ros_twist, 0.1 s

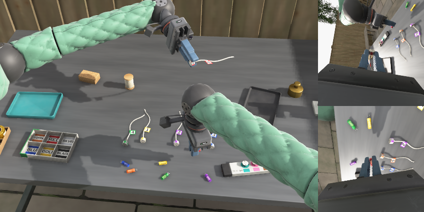R 731 55 58, 3 7 -100, 53 84 8, 8. L 887 185 226, -33 -88 -33, 12 31 -94, 16. Camera 189 -340 894, 51 50 -70, 66 -75 -4

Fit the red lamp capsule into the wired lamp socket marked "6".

right_twist: {linear: {x: 0.058, y: 0.037, z: 0.114}, angular: {x: 0.77, y: -0.33, z: 0.12}}
right_gripper: {position: 0.000}
left_twist: {linear: {x: 0.000, y: -0.001, z: 0.000}, angular: {x: 0.00, y: 0.00, z: 0.00}}
left_gripper: {position: 0.000}
